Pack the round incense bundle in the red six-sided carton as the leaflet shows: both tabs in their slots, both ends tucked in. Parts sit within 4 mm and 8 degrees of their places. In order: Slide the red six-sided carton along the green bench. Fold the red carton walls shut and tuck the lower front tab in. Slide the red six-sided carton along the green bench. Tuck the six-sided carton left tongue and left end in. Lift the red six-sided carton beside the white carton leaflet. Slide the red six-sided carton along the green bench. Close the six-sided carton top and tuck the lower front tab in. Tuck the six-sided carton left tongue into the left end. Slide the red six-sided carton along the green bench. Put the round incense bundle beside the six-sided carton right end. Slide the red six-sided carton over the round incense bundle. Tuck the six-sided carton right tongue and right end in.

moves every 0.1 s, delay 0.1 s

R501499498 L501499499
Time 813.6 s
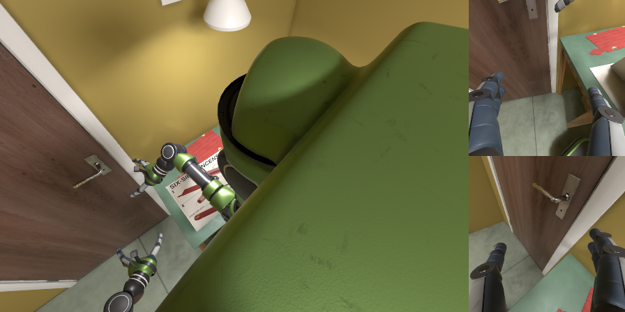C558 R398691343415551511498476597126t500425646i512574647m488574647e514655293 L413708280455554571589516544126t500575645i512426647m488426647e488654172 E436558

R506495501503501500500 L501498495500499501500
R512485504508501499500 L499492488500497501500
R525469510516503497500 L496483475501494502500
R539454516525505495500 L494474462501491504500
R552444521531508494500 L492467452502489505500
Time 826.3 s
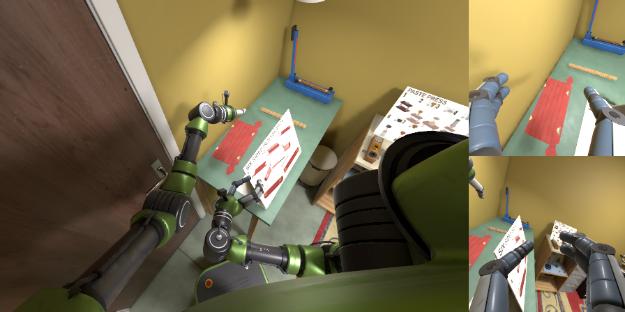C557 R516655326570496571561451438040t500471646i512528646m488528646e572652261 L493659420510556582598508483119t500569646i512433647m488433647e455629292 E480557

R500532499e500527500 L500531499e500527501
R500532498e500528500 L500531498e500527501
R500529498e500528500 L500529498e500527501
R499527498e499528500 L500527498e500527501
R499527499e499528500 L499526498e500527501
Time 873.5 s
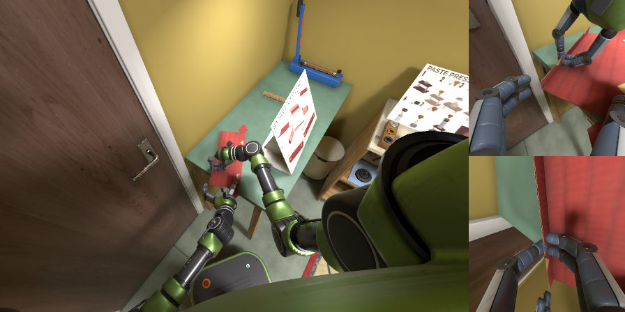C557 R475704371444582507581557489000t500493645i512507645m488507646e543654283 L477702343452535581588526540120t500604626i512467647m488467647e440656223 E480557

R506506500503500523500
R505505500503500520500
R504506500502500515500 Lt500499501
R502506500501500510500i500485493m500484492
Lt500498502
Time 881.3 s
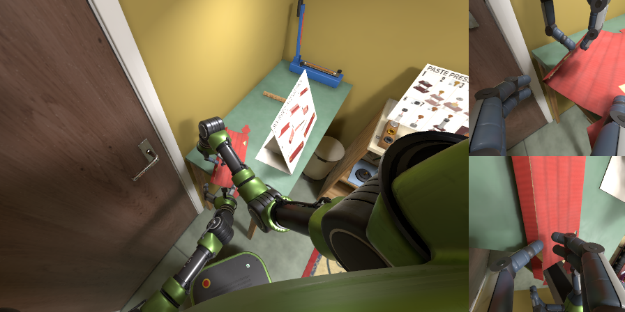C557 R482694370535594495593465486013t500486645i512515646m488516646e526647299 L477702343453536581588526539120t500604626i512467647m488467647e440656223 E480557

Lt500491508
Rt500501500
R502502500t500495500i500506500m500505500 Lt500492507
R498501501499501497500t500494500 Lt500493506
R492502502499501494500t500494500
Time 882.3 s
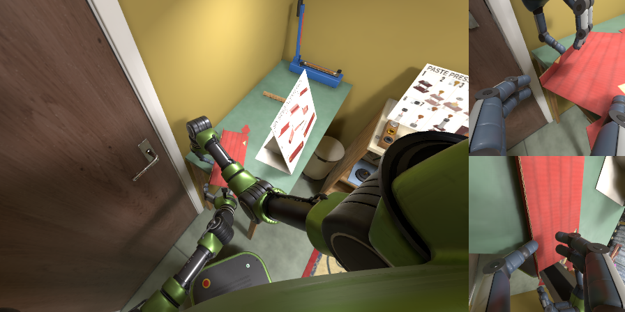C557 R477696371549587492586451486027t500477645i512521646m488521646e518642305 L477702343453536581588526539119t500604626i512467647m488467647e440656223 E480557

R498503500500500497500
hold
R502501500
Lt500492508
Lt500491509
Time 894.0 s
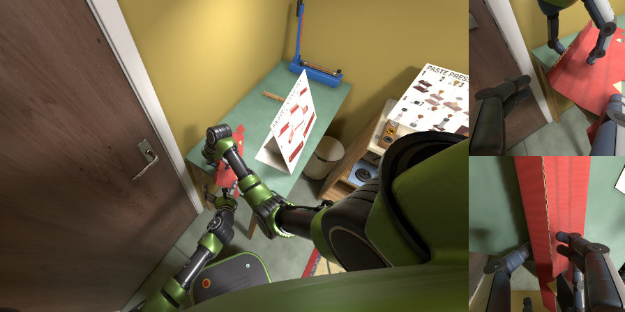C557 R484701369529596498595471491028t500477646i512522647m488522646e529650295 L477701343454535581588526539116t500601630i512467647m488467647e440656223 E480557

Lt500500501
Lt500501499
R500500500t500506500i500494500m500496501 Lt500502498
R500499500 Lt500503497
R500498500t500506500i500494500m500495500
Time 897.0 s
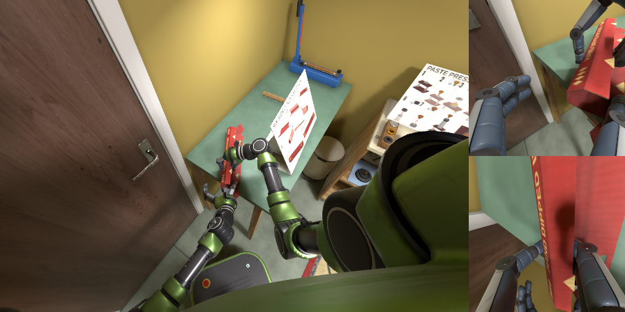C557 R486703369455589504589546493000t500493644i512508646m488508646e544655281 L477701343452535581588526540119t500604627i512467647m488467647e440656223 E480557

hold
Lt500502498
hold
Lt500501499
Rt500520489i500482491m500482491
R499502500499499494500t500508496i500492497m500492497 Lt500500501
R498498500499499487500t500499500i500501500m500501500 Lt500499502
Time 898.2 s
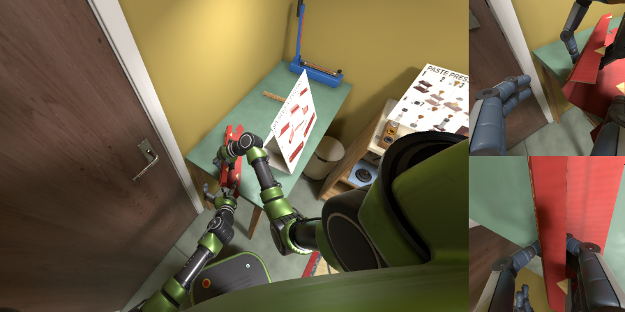C557 R486702368481598501598519494008t500487645i512511645m488512646e542654284 L477701343453535581588526540120t500604626i512467647m488467647e440656223 E480557

R501499499499500482500t500471500i500531500m500529500 Lt500500501
R502500499499500485500t500475500i500528499m500524500
R503500499499500486500t500486500i500515500 Lt500501500
R504500499499500487500i500505500m500506500
R505500499499500488500 Lt500501499
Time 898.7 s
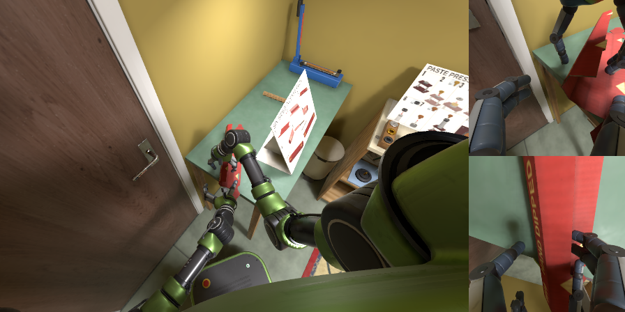C557 R487702367506600500600494494071t500456645i512545646m488543647e538653288 L477701343452535581588526540120t500604626i512467647m488467647e440656223 E480557

R505500497499500488500i500499500
R505499496499500488500
R505499495499500488500
R506498494499500488500 Lt500499501
R506498494499500488500 Lt500498502
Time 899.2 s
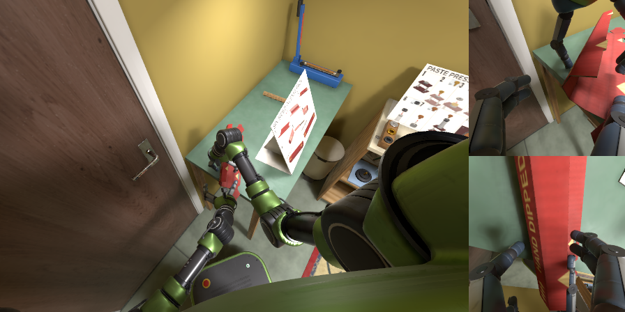C557 R489702365523597499597477494072t500455645i512544646m488544647e535652290 L477702343452535581588526540120t500605626i512467647m488467647e440656223 E480557

R506497494499500488500 Lt500497503
R505496494499500488500 Lt500496504
R505495494499500487500
R505494494499500487500 Lt500497503
R505494494499500488500 Lt500499502
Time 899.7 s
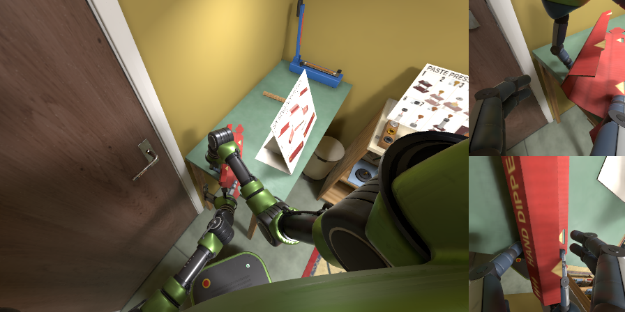C557 R492700363539592497592461494072t500455645i512544646m488544647e532651291 L477701343453535581588526540119t500603627i512467647m488467647e440656223 E480557

R506494494499500488500 Lt500499500
R506493494499500488500 Lt500501499
R507492494499500488500 Lt500502499
R508490494499500488500 Lt500498502
R509489495499500488500 Lt500495505
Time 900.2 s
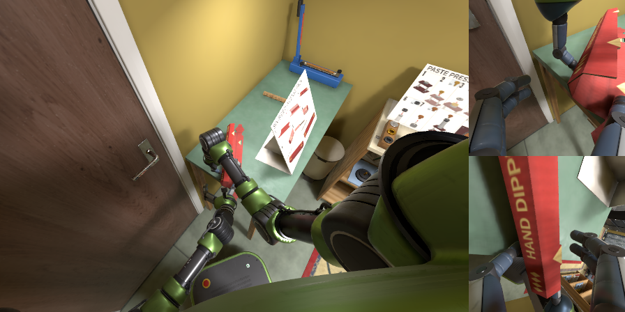C557 R495697360554584496584445495073t500454645i512544646m488544647e530651292 L477702343453535581588526540120t500605625i512467647m488467647e440656223 E480557

R510488497499500488500 Lt500493507
R511488497499500490500t500502500 Lt500492507
R513488498499500492500
R515490498500500496500t500504500 Lt500495505
R518492497500500499500 Lt500496504
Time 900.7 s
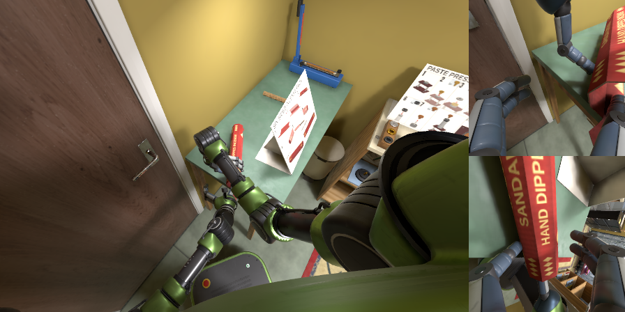C557 R499692359566575496575434495075t500452645i512544646m488544647e527650292 L477701343453535581588526540118t500603627i512467647m488467647e440656223 E480557

R519495497500500502500t500505500
R519498497500500504500t500506500 Lt500496504
R516500497500500505500t500507500 Lt500498502
R513502497t500508500 Lt500499501
R509502498500500502500t500508501 Lt500501500
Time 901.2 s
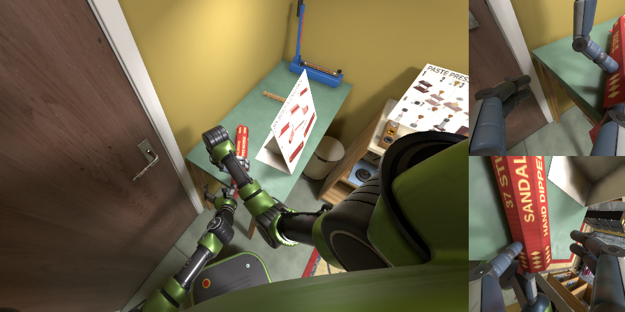C557 R505690358562578496578438494075t500452645i512544646m488544647e531651289 L477702343453535581588526540119t500603627i512467647m488467647e440656223 E480557

R506502499t500508501 Lt500502499
R504502499499500500500 Lt500502498
Rt500508500 Lt500502498
Lt500501499
Rt500507500 Lt500500501
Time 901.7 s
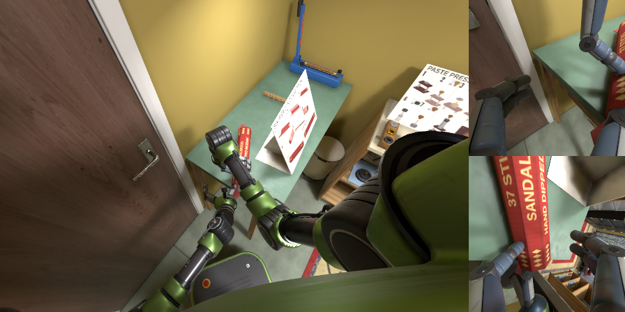C557 R506690357561579496579439494072t500455646i512544646m488544647e533652288 L477702343452535581588526540121t500606625i512467647m488467647e441656223 E480557

Lt500498502
Lt500497503
Ri500485500m500486500 Lt500496505
Ri500487501m500486501 Lt500495506
Ri500487501m500487501 Lt500494506
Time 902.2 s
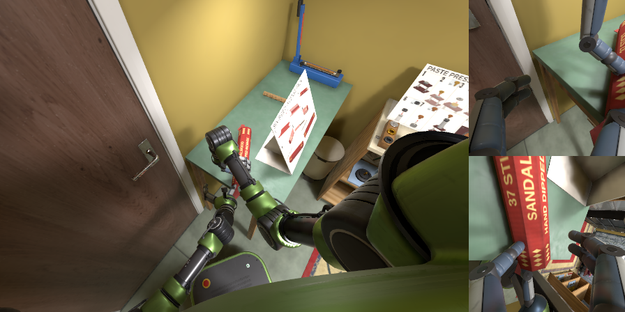C557 R506690357561579496579439494065t500455646i512538647m488538647e533652288 L477702343453535581588526540121t500605625i512467647m488467647e441656223 E480557

Ri500488500m500487500 Lt500494506
Ri500487500m500487500 Lt500495505
Ri500487499m500488499 Lt500496504
Lt500497503
Lt500498502
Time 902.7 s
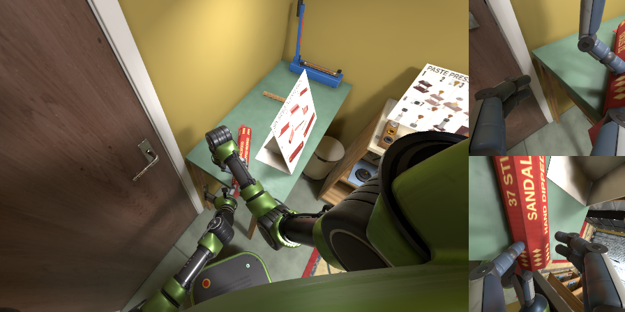C557 R506690357561579496579439494047t500455646i512519647m488519647e533652288 L477702343453535581588526540119t500604627i512467647m488467647e440656223 E480557

hold
Lt500499502
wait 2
L497512496495496511500
L498511494496494512500t500497503
R505502500500500500500 L499511492496492512500t500496504
R506502500500501500500 L500511492496491513500t500495505
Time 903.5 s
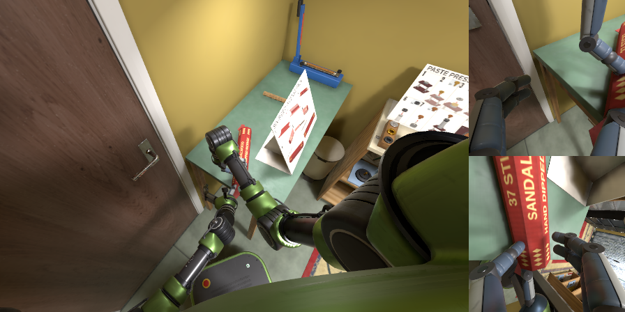C557 R506690357561579496579439494044t500456646i512516646m488517647e533652288 L477701343451535580587527542120t500605625i512467647m488467647e441656223 E480557

R507502500 L500511492496490513500
R507502500500501500500 L500511492496490513500t500494506
R507502500500501500500 L500511492495489513500
R508502500500502500500 L500510492495490513500t500493506
R508503500 L499511494495491513500
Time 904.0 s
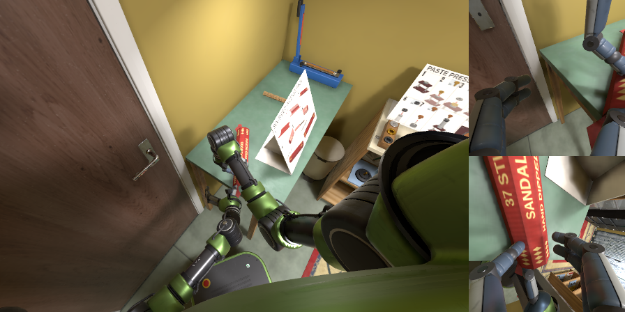C557 R507690357560580496580440493044t500456646i512516646m488517647e534652288 L479701340442533575582529550120t500605626i512467647m488467647e443656227 E480557

R508503500 L498511496495494512500t500491508
R507503500500501500500 Lt500489510
Lt500487512
R506503500499501499500 L496512498t500485513
Lt500484513
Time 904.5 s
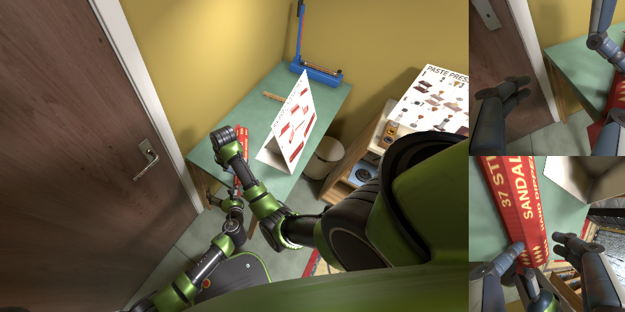C557 R508690357559581495581441492045t500455646i512516646m488517647e535653287 L480700339438532572579530554120t500605625i512467647m488467647e444656228 E480557

hold
Lt500486511
Lt500487511
Lt500487510
R503503501500500497500 Lt500488510
R500502501500498496500 Lt500489509
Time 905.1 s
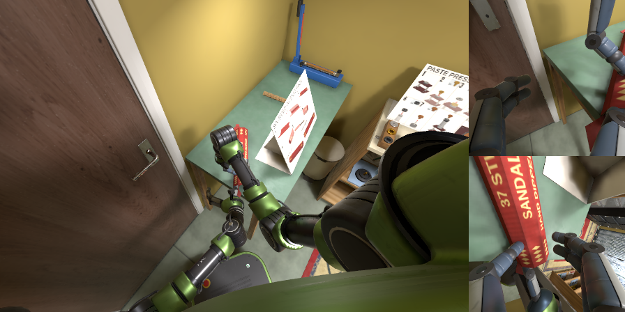C557 R508690357558581494581441492045t500454646i512516646m488517647e535653287 L480700339439532572579530554119t500604627i512467647m488467647e444656228 E480557

R495501502500496495500
R490499502500494493500 Lt500488510
R485500502499494492500
R481501502499495492500 Lt500487510
R484504502500497497500 Lt500488510
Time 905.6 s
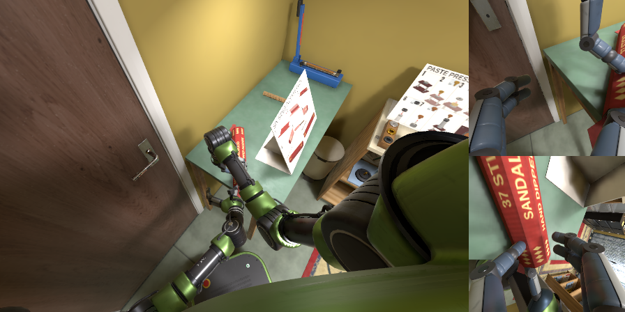C557 R505689357563577498577436497042t500458646i512516646m488517647e532652289 L480700339439532572579530554119t500604626i512467647m488467647e444656228 E480557

R490505501500499505500
R499506501500500513500 Lt500491508
R504507501500500517500
R507507501501500519500
R507507501501500520500 Lt500493506
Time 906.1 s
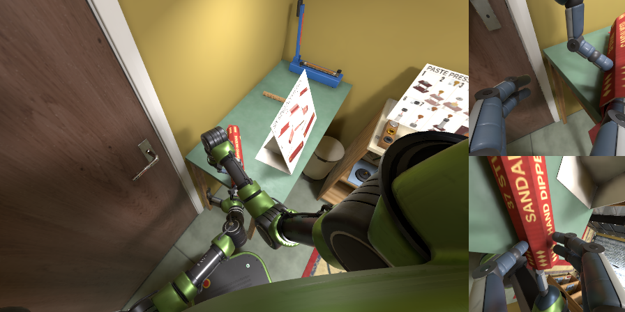C557 R501691357558582499582442499038t500461646i512516646m488517647e532652289 L480700339438532572579530554118t500602628i512467647m488467647e444656228 E480557

R507507501501500520500 Lt500496504
R507507500500500520500 Lt500498502
R506507501500500517500m500498500 Lt500501500
R505506501500500514500 Lt500501499
R503505501500500509500m500497500 Lt500502498
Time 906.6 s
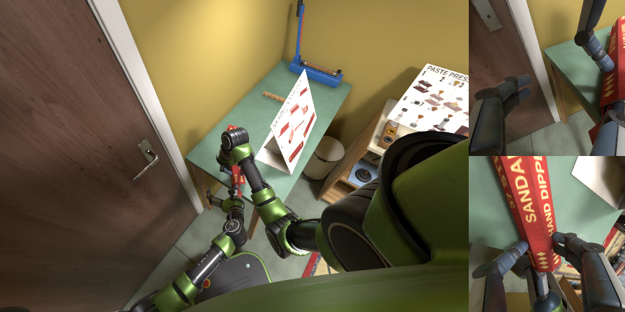C557 R503693358533594500594467499038t500461646i512516646m488517647e539654283 L480700339438532572578530554119t500603627i512467647m488467647e444656228 E480557

R502503501500500505500m500496499
hold
Lt500498502
R500502501 Lt500497504
Lt500495505
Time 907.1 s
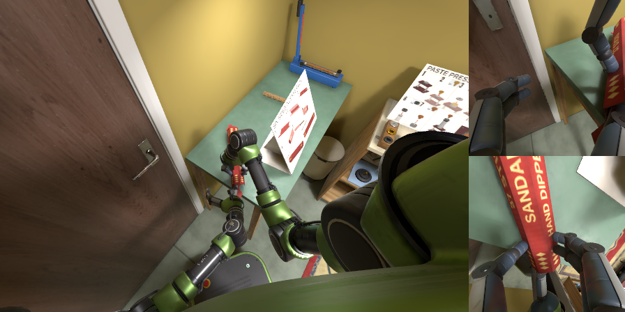C557 R504694358526597500597474499038t500461646i512516646m488516647e541655281 L479700339437531571578530555121t500606625i512467647m488467647e444656229 E480557

Lt500494506
Lt500494506
hold
R499503501500498502500
R499503501500496503500 Lt500496504
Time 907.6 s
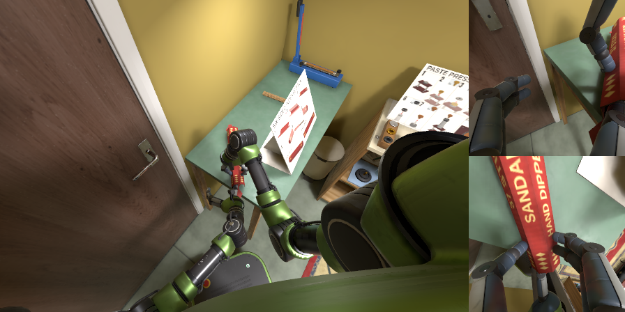C557 R504694358525597500597475499038t500460646i512516646m488516647e541655281 L480700339438532572578530555119t500603627i512467647m488467647e444656229 E480557

R499504501500495504500 Lt500497503
R499504501500494504500
R499504501500494504500 Lt500498502
R498504501500494504500 Lt500499501
Rm500502500 Lt500499501
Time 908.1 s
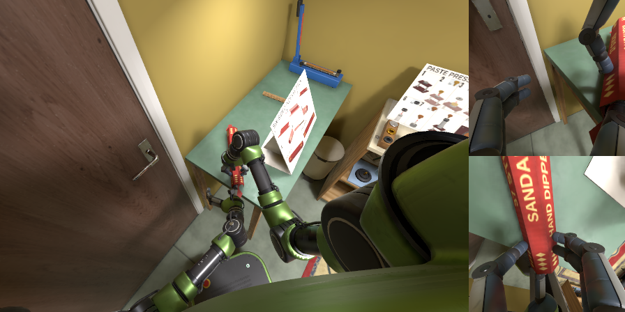C557 R503695358520598501598480506038t500461646i512516646m488515646e541655280 L479700339438532572578530555119t500604627i512467647m488467647e444656229 E480557

Lt500499501
Rm500503501 Lt500499501
Lt500499501
Lt500498501
Rm500499500
Ri500496501m500495500 Lt500497503
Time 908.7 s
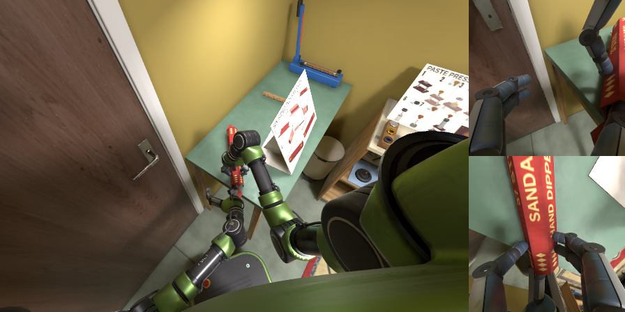C557 R503695358518598502598481508039t500461646i512517647m488518647e542655280 L479700339437532571578530555121t500605625i512467647m488467647e444656229 E480557

Rt500500499i500494500m500492499 Lt500496504
Ri500492500m500490498 Lt500495505
Rt500501499i500493499m500490497 Lt500491508
Rt500503500 Lt500489510
Rt500505500i500500499m500496498 Lt500487511
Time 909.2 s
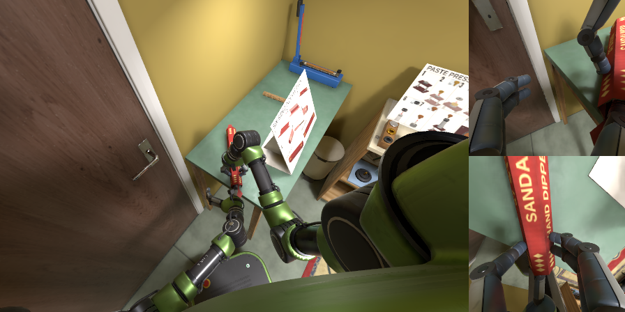C557 R503695358518598502598481508035t500459645i512511647m488511646e542655280 L479700339438532572578530555119t500604626i512467647m488467647e444656228 E480557

Lt500487511
Lt500489509
Rt500504500i500506500m500507501 Lt500493506
Rt500505501i500508501m500510502 Lt500497503
Rt500506501i500509501m500511501 Lt500499500
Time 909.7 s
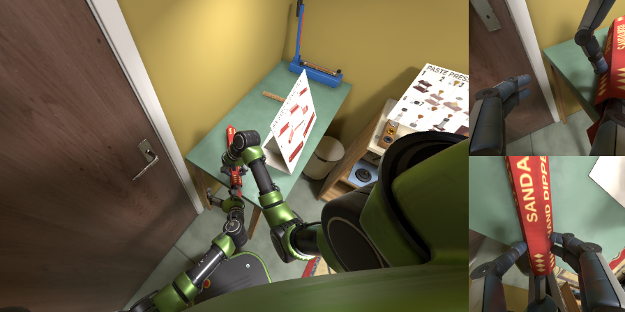C557 R503695358518598502598482508037t500460645i512514646m488514646e541655280 L480700339438532572579530554117t500601629i512467647m488467647e443656228 E480557

Rt500506501m500508501 Lt500503498
Rt500504501i500501501m500501500 Lt500503497
Rt500501500i500495500m500495500 Lt500501500
Lt500497503
Lt500495505
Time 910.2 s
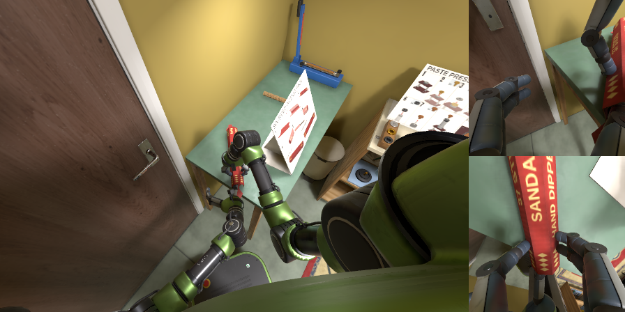C557 R503695358518598502598482508039t500464647i512520648m488521648e542655280 L479700339437531571578530555121t500606624i512467647m488467647e444656229 E480557

Lt500494506
Lt500494506
hold
Lt500496504
Rt500498498i500492498m500491498 Lt500497503
Rt500497498i500488498m500490498 Lt500499502
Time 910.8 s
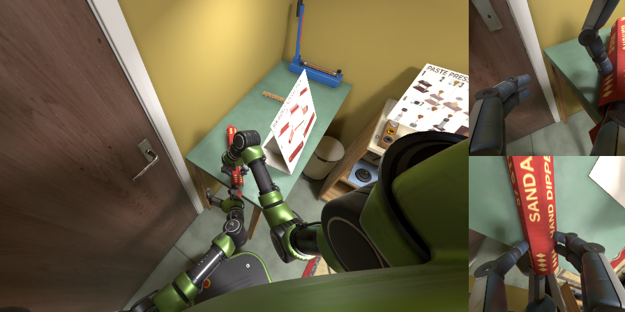C557 R503695358518598502598482508039t500462646i512518648m488519648e542655280 L480700339438532572578530555119t500603627i512467647m488467647e444656229 E480557

Rt500497498i500486497 Lt500499500
Rt500500498i500486496 Lt500501499
Rt500504500i500490497 Lt500501499
Rt500509501i500495497 Lt500497503
Lt500493507
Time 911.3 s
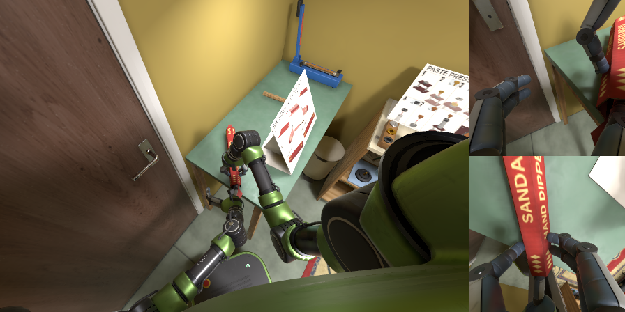C557 R503696358518598502598481508035t500456644i512507646m488510646e542655280 L479700339437531571578530555121t500605625i512467647m488467647e444656228 E480557

Rt500505501i500506501 Lt500491509
Rt500507501i500509502 Lt500489510
Rt500509501i500511502
Rt500511501i500507501 Lt500493506
Rt500511500i500499500 Lt500496504
